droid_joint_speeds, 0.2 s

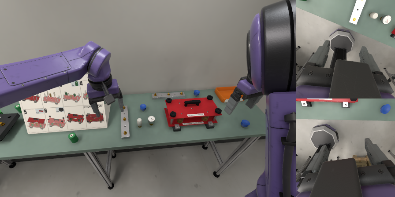R joints 155 -12 -51 112 51 -75 -40, 372 -474 260, 0 0 -100, 0 -100 0, 94. L joints 121 15 72 83 89 102 -150, 504 12 264, 2 -1 -100, 0 -100 1, 78. Torso joints 787. Base. Head -17 43. Camera 129 -24 648, 70 -22 -68, -30 -96 0

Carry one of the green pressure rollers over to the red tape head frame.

[0.01, -0.01, 0.00, 0.01, 0.00, 0.00, 0.00, 0.00, -0.05, 0.59, -0.18, 0.43, -0.15, -0.25, -0.07, 0.20, 0.000, 0.000, 0.000, 0.00, 0.00, 0.00]
